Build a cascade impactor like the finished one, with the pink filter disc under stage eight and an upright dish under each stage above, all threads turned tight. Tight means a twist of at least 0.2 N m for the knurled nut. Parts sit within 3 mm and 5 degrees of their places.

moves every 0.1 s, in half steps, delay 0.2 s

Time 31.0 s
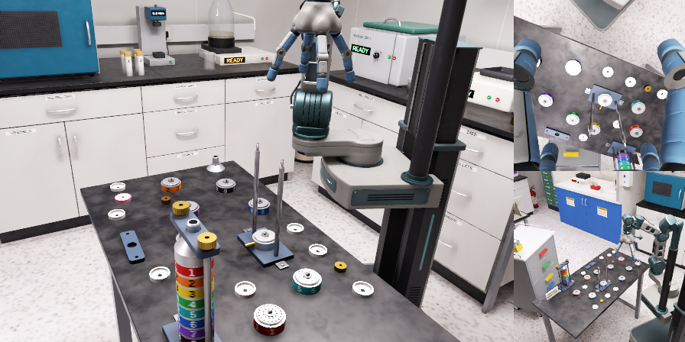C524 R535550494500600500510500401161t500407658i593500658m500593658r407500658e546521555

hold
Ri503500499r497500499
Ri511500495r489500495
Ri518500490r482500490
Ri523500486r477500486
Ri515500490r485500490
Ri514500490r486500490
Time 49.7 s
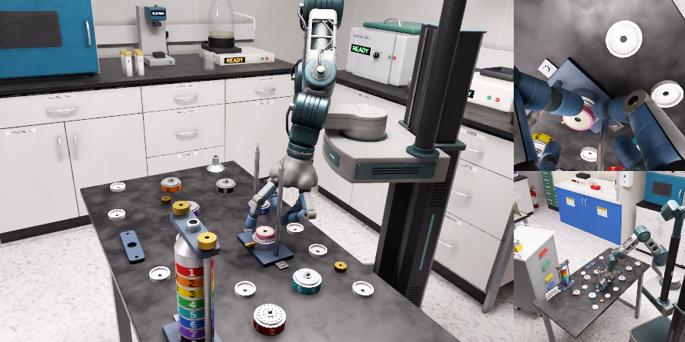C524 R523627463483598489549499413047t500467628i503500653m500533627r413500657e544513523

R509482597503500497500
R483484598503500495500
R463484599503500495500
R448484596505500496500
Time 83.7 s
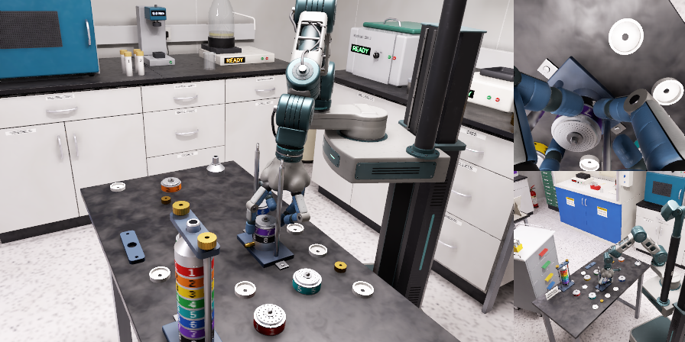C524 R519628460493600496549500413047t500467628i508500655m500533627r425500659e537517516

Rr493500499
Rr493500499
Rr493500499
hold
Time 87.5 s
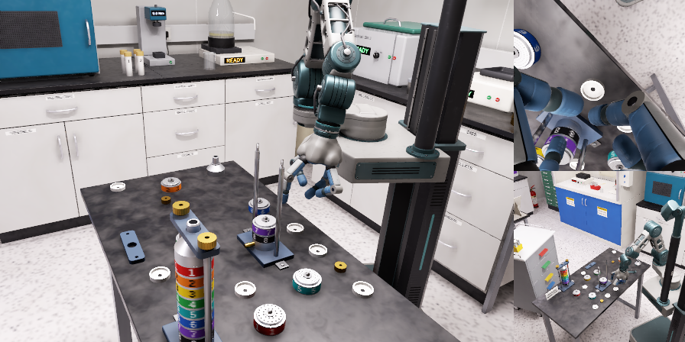C524 R538622480484598491549500413047t500467628i496500647m500533627r426500658e548506536

R503548500e504522471
R501562502e504526458
R502566499
R501560502
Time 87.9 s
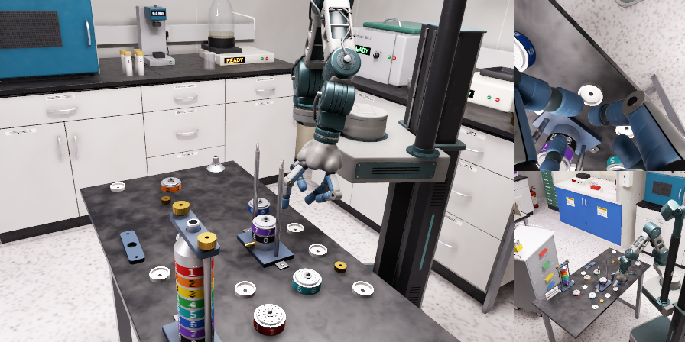C524 R538629480484598491549500413047t500467628i496500647m500533627r427500657e549510530

R500548500
R500534500
R500522500
hold
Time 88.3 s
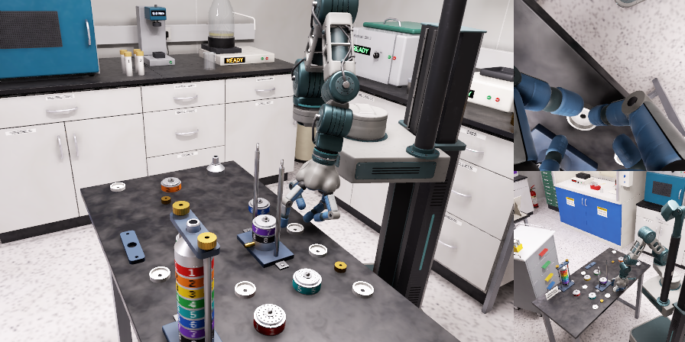C524 R538641480484598491549501413047t500467628i496500647m500533627r427500657e550515522

R500502500
hold
hold
Rr508500501
hold
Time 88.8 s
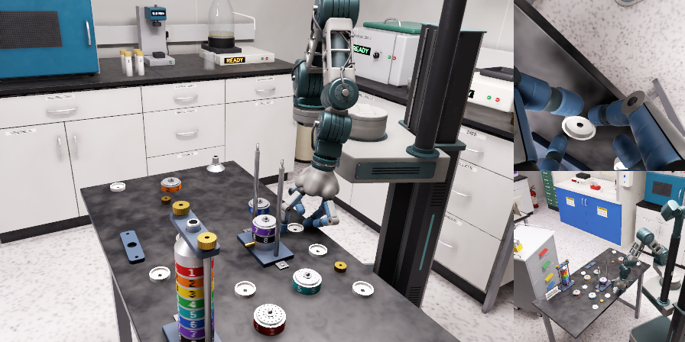C524 R538643480484598491549500413047t500467628i496500647m500533627r427500657e550516521

Rr508500501
Rr508500500
Rr508500500
Rr508500500
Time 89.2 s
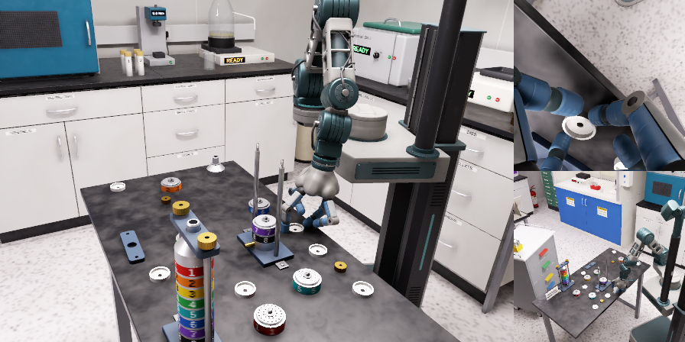C524 R538642480484598491549500413047t500467628i496500647m500533627r436500658e550516521

Rr508500500
Ri499500500r507500500
Ri498500499r507500500
Ri497500498
Ri496500497
Ri495500497
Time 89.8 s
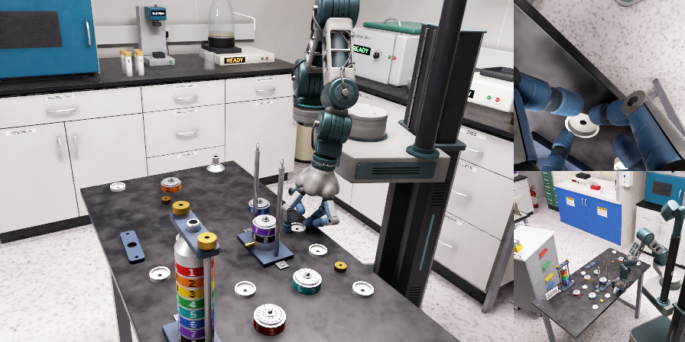C524 R538642480484598491549500413047t500467628i497500647m500533627r442500659e550516521

hold
R500498500
R500496500
R500492500
R500486500
R500474500
R499462498
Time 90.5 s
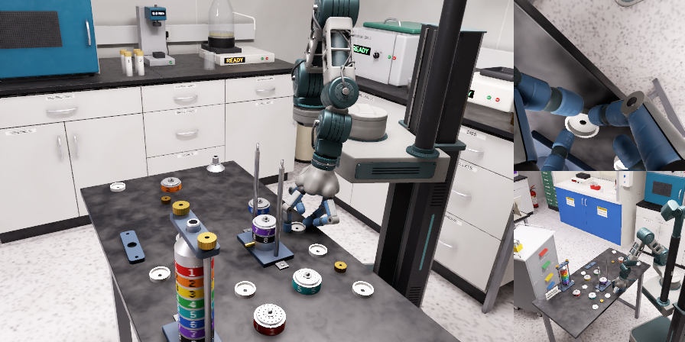C524 R538641480484598491549500413047t500467628i496500647m500533627r441500659e550515522

R494444492
R486432480
R473424462
R462424448
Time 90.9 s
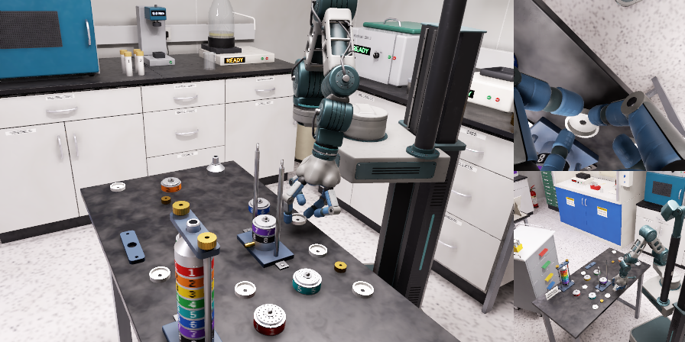C524 R538631479484598491549500413047t500467628i496500647m500533627r441500659e548510529

R451434439
R446448439
R441480448
R444510461
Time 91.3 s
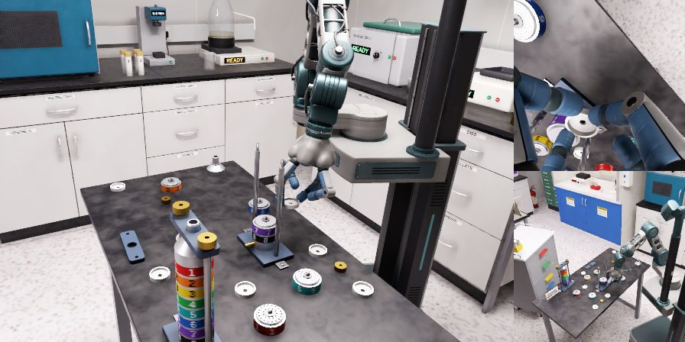C524 R529616468484598491549500413047t500467628i496500647m500533627r441500659e545508529

R456520472
R469516482
R485508492
hold
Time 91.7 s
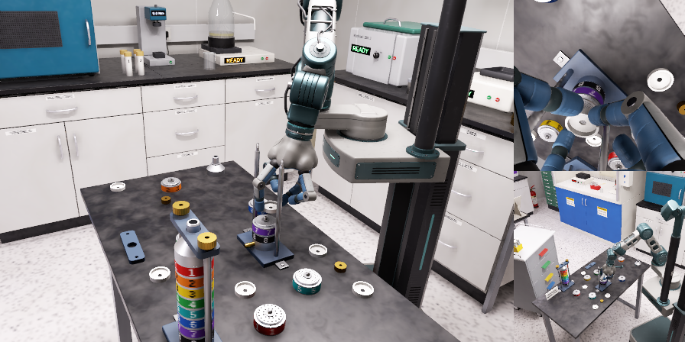C524 R518617460484598492549500413047t500467628i496500647m500533627r441500659e541512522

R500500500
hold
hold
R500506500
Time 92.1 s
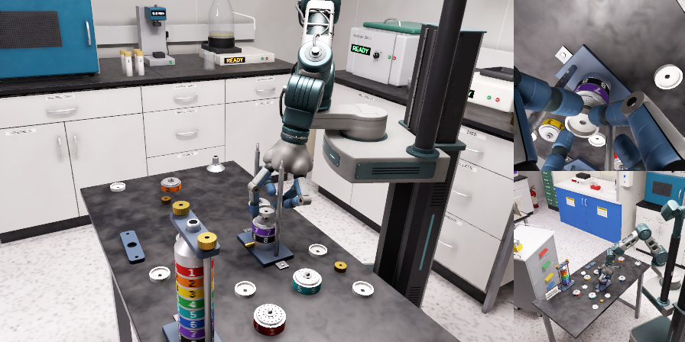C524 R517618459484598491549500413047t500467628i496500647m500533627r441500659e540512522

R500512500
R500516500
R500514500
R500510500
R500508500
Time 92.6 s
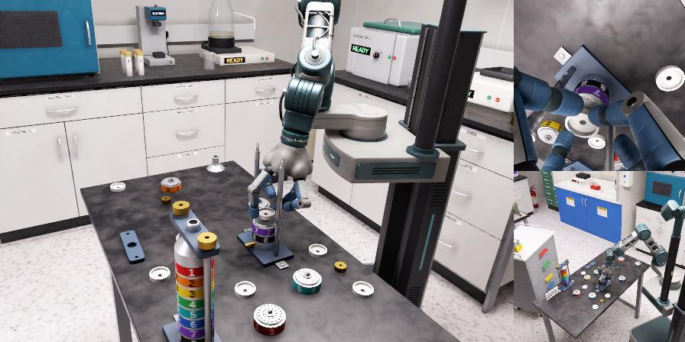C524 R517621459484598491549500413047t500467628i496500647m500533627r441500659e540513520

R501508502
R501506502
hold
hold
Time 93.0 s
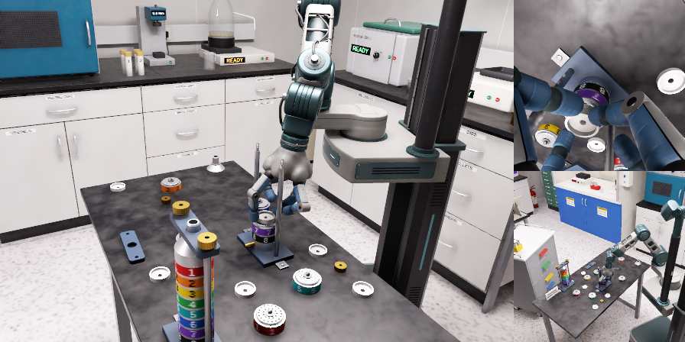C524 R517623459484598491549500413047t500467628i496500647m500533627r441500659e540514520

Ri505500504r492500500
Ri506500504
Ri506500504
Ri504500503r492500499
Rr493500499
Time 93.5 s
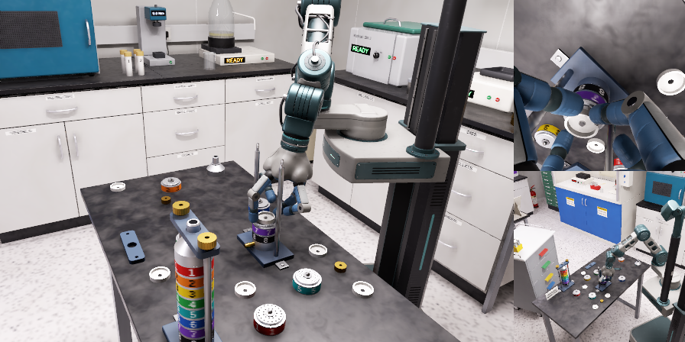C524 R517623459484598491549500413047t500467628i500500650m500533627r436500659e540514520

Rr493500499
Ri501500501
Rr497500500
Rr497500500
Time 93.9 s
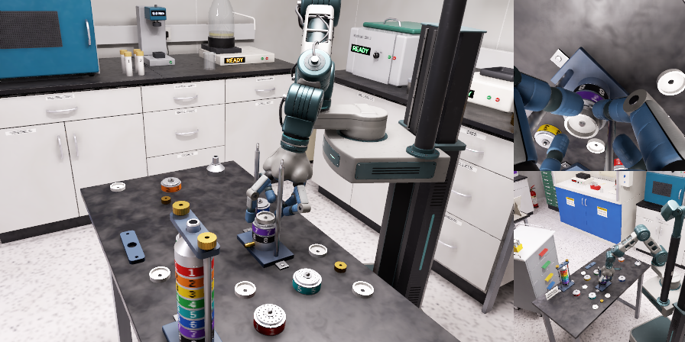C524 R517623459484598491549500413047t500467628i503500652m500533627r428500658e540514520

hold
Rr498500500
Rr498500500
Rr498500500
Rr498500500
Rr498500500
Rr498500500
Rr498500500
Rr498500500
Rr498500500
Rr498500500
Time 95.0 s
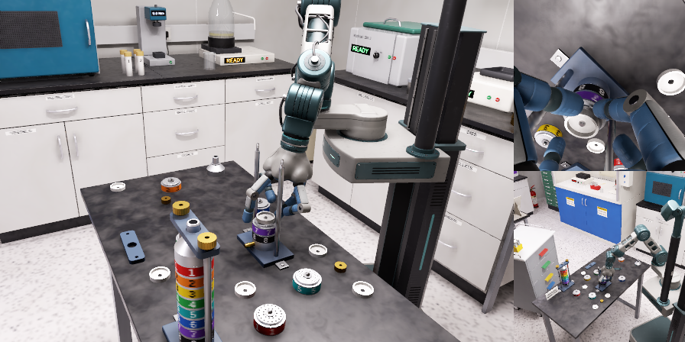C524 R517623459484598491549500413047t500467628i503500653m500533627r420500658e540514520

Rr498500500
Rr498500500
Rr498500500
Rr498500500
Rr498500500
Rr498500500
Rr498500500
Rr497500500
hold
Rr498500500
hold
R501486502
R507472505
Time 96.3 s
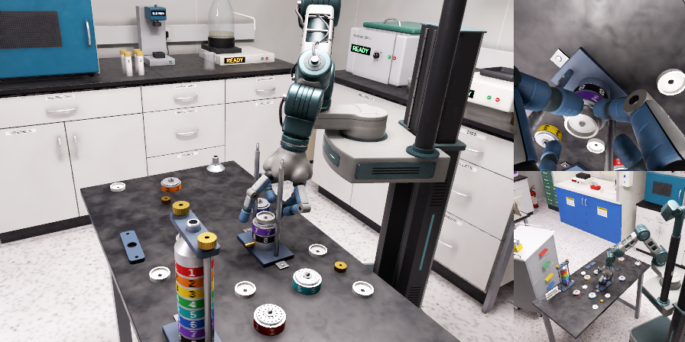C524 R517623459484598491549500413047t500467628i503500653m500533627r413500658e540514520

R526474515
R543484526
R551490551
R547492575500500497500
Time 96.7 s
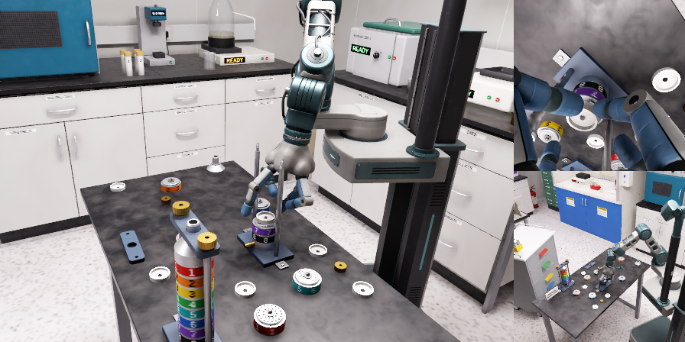C524 R521618461484598491549500413047t500467628i503500653m500533627r413500658e543510525

R529494588502500496500
R508496593503500495500
R485498594505500493500
R469498597505500493500
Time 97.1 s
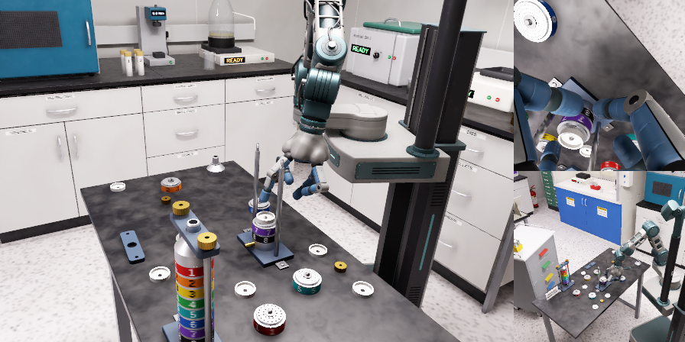C524 R529617477485598491549500413047t500467628i503500653m500533627r413500658e545505539

R455496590503500495500
R452496580503500495500
R459498560
R469500541503500497500
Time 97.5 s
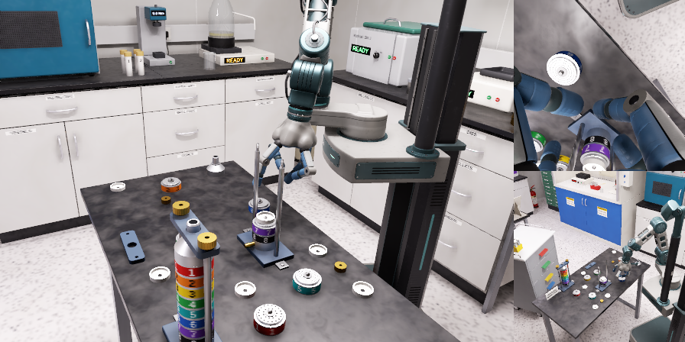C524 R522616497489599493549499413047t500467628i503500653m500533627r413500658e543503554

R482498523
hold
hold
hold
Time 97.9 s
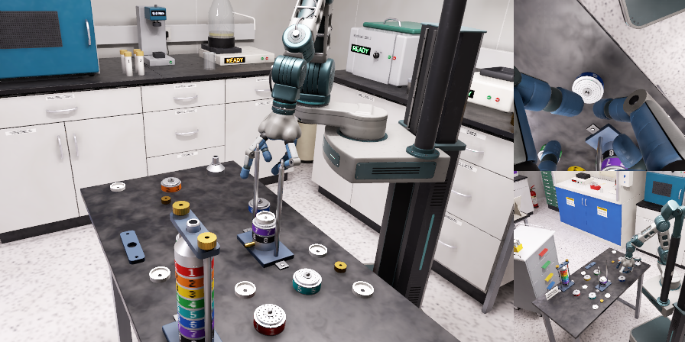C524 R516616505490599494549500413047t500467628i503500653m500533627r413500658e542502558

R500522500
R500544500
R500562500
R501568502e481526453
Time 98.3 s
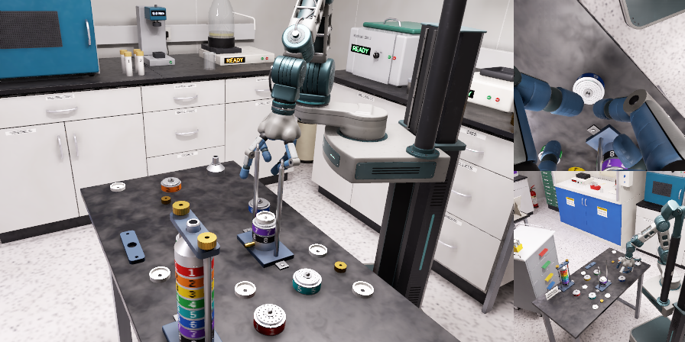C524 R517619505490599495549500413047t500467628i503500653m500533627r413500658e541503554

R501566502
R501558502
R500548500
R500538500
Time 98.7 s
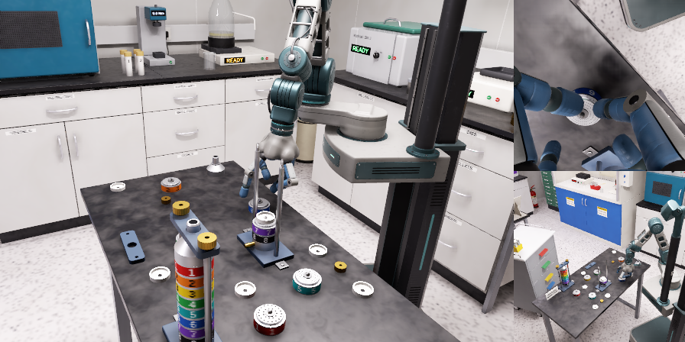C524 R517633505490599495549500413047t500467628i503500653m500533627r413500658e537509544

R500528500
R500518500
R500510500
Ri501500501
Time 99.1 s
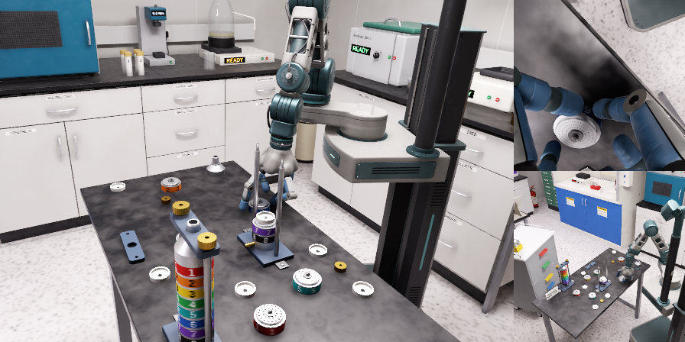C524 R517641505490599495549500413047t500467628i503500653m500533627r413500658e535512539

Ri503500503
hold
Ri502500502r503500500
Ri496500496r507500501
Ri495500496r507500501
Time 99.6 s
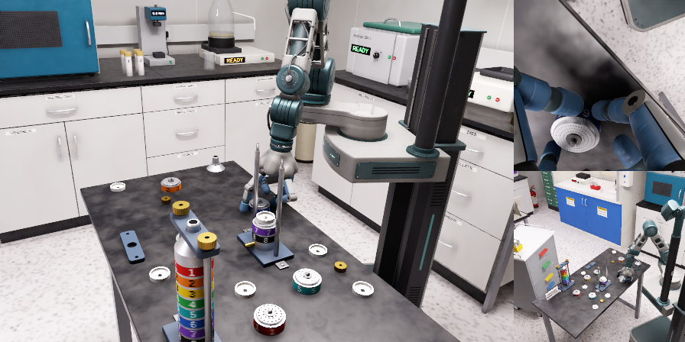C524 R517641505490599495549500413047t500467628i501500652m500533627r413500658e535512539

Ri495500495r507500501
Rr507500501
R501498502i500500499r506500500
Ri501500501r506500500
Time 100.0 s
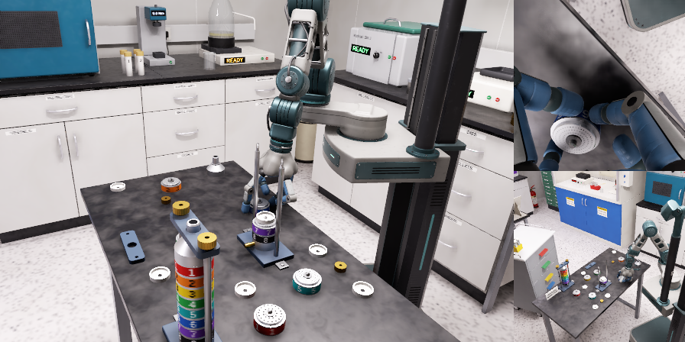C524 R517642505490599495549500413047t500467628i497500647m500533627r421500659e535512538

Ri502500502r506500500
Rr507500500
Ri500500501r508500500
Ri498500500r509500500
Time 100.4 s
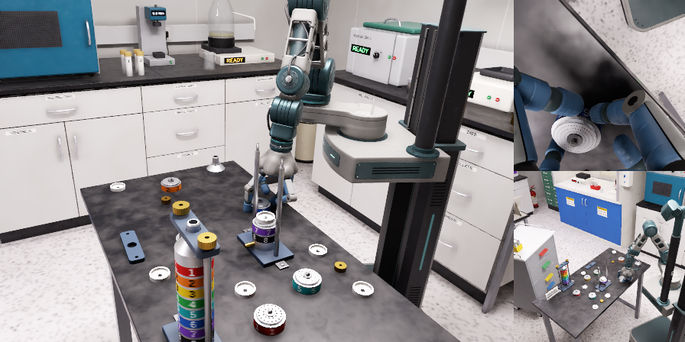C524 R517641505490599495549500413047t500467628i499500649m500533627r426500659e535512538

Ri496500498r510500500
Ri494500496r511500500
hold
R500498500
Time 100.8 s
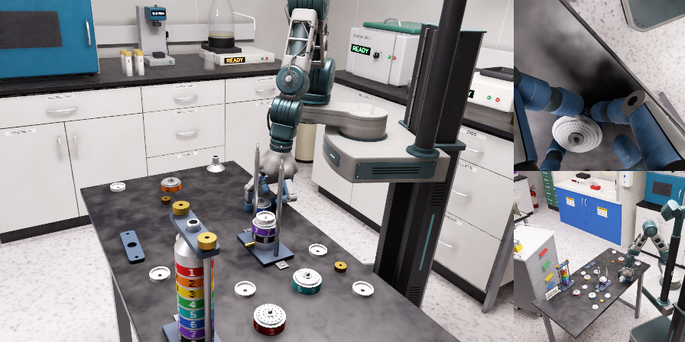C524 R517641505490599495549500413047t500467628i500500650m500533627r429500658e535512538

R500490500i497500497r508500500
R500478500i495500495r509500500
R500464497r511500500
R508448488i491500493r513500500
R519438473502500499500i488500491r515500501
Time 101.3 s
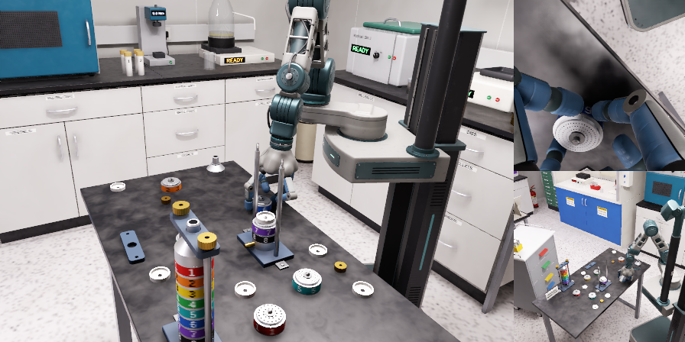C524 R517638505490599495549500413047t500467628i501500650m500533627r430500658e537510542

R537442451
R547452432502500499500
R548456420
R539456415502500499500
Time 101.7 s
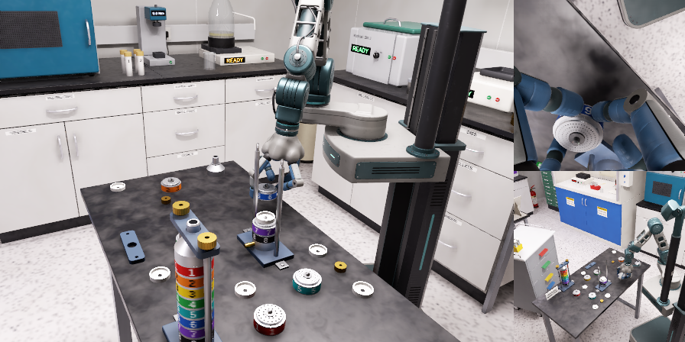C524 R522626497491599495549500413047t500467628i501500649m500533627r430500658e541506544

R525456411
R511458410500500497500
R494466409
R478478414
